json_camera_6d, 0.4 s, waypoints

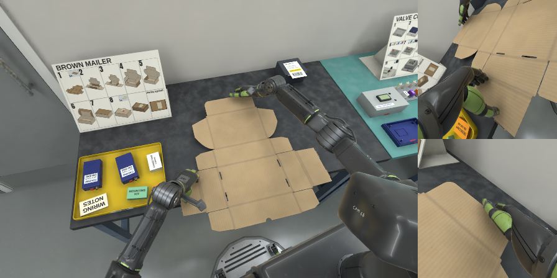R 157 -159 1079, -21 64 74, -48 -73 49, 0, tips 64 96 80, 23 80 104, 5 84 111, -13 78 106, -32 69 91. L -69 195 863, 0 55 83, -37 77 -51, 75, tips 15 -2 125, 21 -92 126, 4 -92 125, -12 -93 122, -28 -92 108. Base. Camera 848, -1 -54 -84
{"right": {"position": [0.157, -0.159, 1.079], "rotation": [-0.852, 0.250, -0.460, -0.479, -0.725, 0.495], "gripper": 0.000, "thumb": [0.064, 0.096, 0.080], "index": [0.023, 0.080, 0.104], "middle": [0.005, 0.084, 0.111], "ring": [-0.013, 0.078, 0.106], "little": [-0.032, 0.069, 0.091]}, "left": {"position": [-0.069, 0.195, 0.863], "rotation": [0.928, 0.309, -0.208, -0.373, 0.773, -0.514], "gripper": 0.075, "thumb": [0.015, -0.002, 0.125], "index": [0.021, -0.092, 0.126], "middle": [0.004, -0.092, 0.125], "ring": [-0.012, -0.093, 0.122], "little": [-0.028, -0.092, 0.108]}, "base": [0.000, 0.000, 0.000]}

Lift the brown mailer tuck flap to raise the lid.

{"right": {"position": [0.157, -0.160, 1.078], "rotation": [-0.852, 0.250, -0.460, -0.479, -0.726, 0.494], "gripper": 0.000, "thumb": [0.064, 0.096, 0.079], "index": [0.023, 0.080, 0.104], "middle": [0.005, 0.084, 0.111], "ring": [-0.014, 0.078, 0.106], "little": [-0.032, 0.069, 0.091]}, "left": {"position": [-0.069, 0.200, 0.870], "rotation": [0.928, 0.309, -0.209, -0.372, 0.771, -0.517], "gripper": 0.075, "thumb": [0.015, -0.002, 0.125], "index": [0.021, -0.092, 0.126], "middle": [0.004, -0.091, 0.126], "ring": [-0.012, -0.092, 0.122], "little": [-0.028, -0.094, 0.107]}, "base": [0.000, 0.000, 0.000]}
